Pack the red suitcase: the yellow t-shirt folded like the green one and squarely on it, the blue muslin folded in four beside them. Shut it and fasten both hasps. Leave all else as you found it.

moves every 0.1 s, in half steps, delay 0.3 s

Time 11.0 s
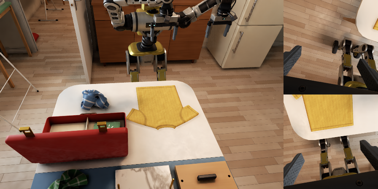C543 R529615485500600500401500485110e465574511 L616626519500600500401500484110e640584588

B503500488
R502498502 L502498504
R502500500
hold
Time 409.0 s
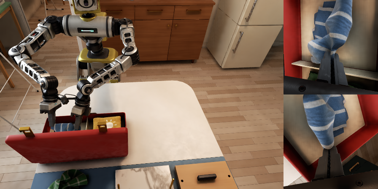C543 R398691398497590456490456411002e346636469 L429691394477588460510543590003e492629467

R500516510512500498500e504502500 L500518510510500498500
R498514510510500498500e504498498 L498514510510502498500
R498514508510500498500 L498514510510500498500
R500514508510500498500 L500514508510500498500
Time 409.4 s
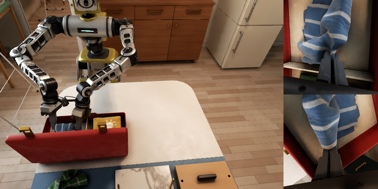C543 R398695400498594465490465407002e347637469 L429695397477592467510536593003e490630466

R500512506508500500500 L500514506510500498500
R500512506508500500500 L500512506508500500500
R500512506508500498500 L500510506508500500500
R500510504506500498500 L500508504506500498500
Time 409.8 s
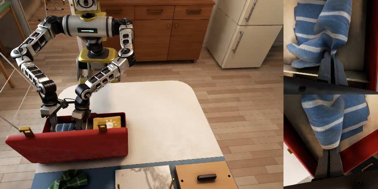C543 R397698402499596471490471405002e348638469 L429698399478594475511528595003e487632466

R500506504504500500500 L498506502504500498500
hold
hold
hold
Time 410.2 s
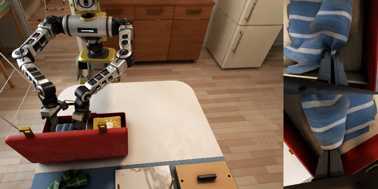C543 R397700403499597476490476403002e349638469 L428700400479595479511524597003e485633466

hold
L502500500
hold
R498506500 L500506500
R498514498500500500514 L500514500500500500513
R498512494 L498510494
R500502488500500500518 L498502488500500500514
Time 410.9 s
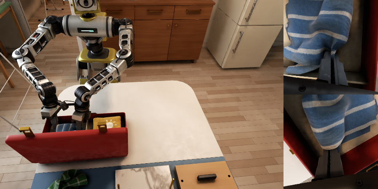C543 R397700403499597476490476403002e349639469 L429700400478595479511524597003e485633466

R498496488 L498498490
R500494494 L500496494
R500486500 L502486498
R500472506 L506472504
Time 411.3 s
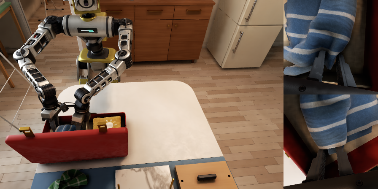C543 R397701401499597476490476403022e351639469 L428701398478595479511524597022e482634466

R500458510 L510458508
R502448512 L514450512
R500442514 L526442515
R499438516 L541438517e558458506
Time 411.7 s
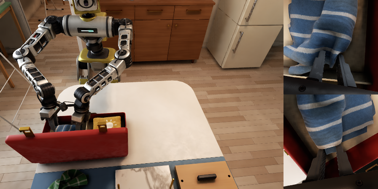C543 R397697402499597476490476403022e349637469 L429697398478595479511524597022e485631466

R501434516e486464500 L557434518e570456510
R501436516e492474500 L563438520e567464518
R500458512e496478498 L544460513
Re496486500 L516488505
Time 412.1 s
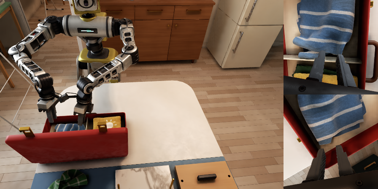C543 R397684405499597476490476404022e346631469 L436684402479595479511524596022e498623468

hold
hold
R484494511502502494505 L486500502500496502503
R465490525502504488510 L472502501500492504506
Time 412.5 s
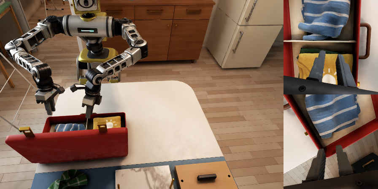C543 R397677407499597476490476403022e344628469 L444677404478595479511524597022e503620469

R451490532503504484500 L462502503502490506500
R449488534503502482507 L462502503502490506504
R447488538503504480500 L460502503502490508500
R445488540505504478507 L456504502502488508505
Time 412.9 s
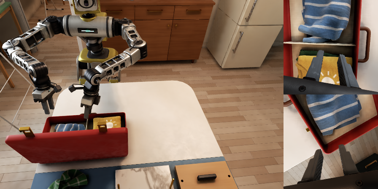C543 R392676410504597477487478403032e335628473 L440677404477595478507524597028e501621468

R447486542505504476500 L454506502502486508500
R449488542505504476505 L454506502502486508505
R453490542503504476500 L454506500502486508500e472502495
R457492543503504474500 L454506498502486508503e470502495
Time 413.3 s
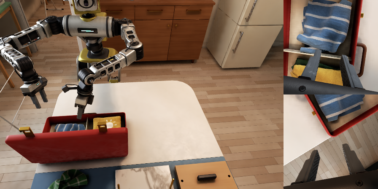C543 R379672420521595479480483403046e319630484 L429678405473594477495522597037e496622467

R461494543503502472500 L454508498502488508500e470504495
R463494541501500472505 L456512497502490508500
R465494539501498472500 L458516495502496508500
R469494539501498472500 L460520495502500506500
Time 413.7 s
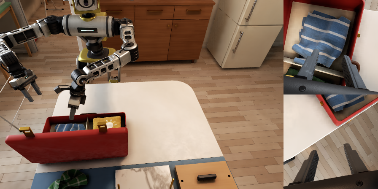C543 R370670428536591480475489404051e307632499 L420679405470593476485520597045e489623466

R473496535501498474500 L464524495502500506500
R475496533501500476503 L466526497
R479498529501500478500 L468526497500500504500
R483498525499500478500 L470526497500502504500
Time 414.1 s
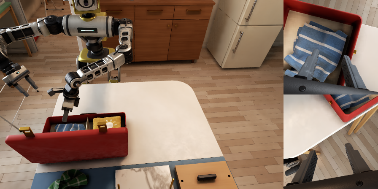C543 R362669438557580481474495404056e299631513 L410684404466591477481517597045e481627466

R489498522501500480500 L476526497500502504500
R491500520501500484500 L480524497502500504500
R496500512 L488514498
hold
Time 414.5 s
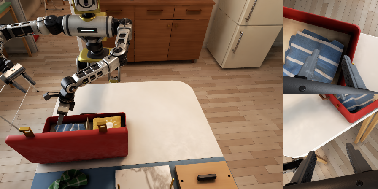C543 R358669443568571480473499404059e296629522 L405689403463590478481517597045e475631466

hold
hold
L494518496
L486536492498502500500
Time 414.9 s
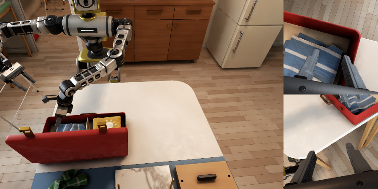C543 R358668445571567480473500404059e296629525 L402692403462590478481516597045e473633466

R500502500500500498500 L482542491
L484536491
R498500500 L488524494
L494514496500498500495
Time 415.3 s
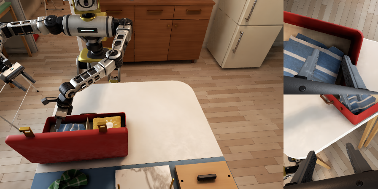C543 R358668445571567480473500404059e296629525 L401697402462590478482516597045e467637468

L498506500
L500504504500500500495
L500502504
L500502504500500500495
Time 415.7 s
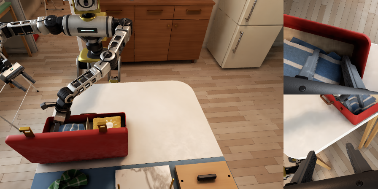C543 R358669445572567480473500404059e296629525 L398701401462590478481516597040e462639469

L500502504
L500504504500500500495
L500502504
L500502504500500500495
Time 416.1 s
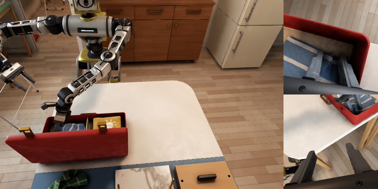C543 R358669445572567480473500404059e296629525 L398702401462590478481516597030e464639469

L500500502
L500500500500500500495
hold
L500500500500500500495
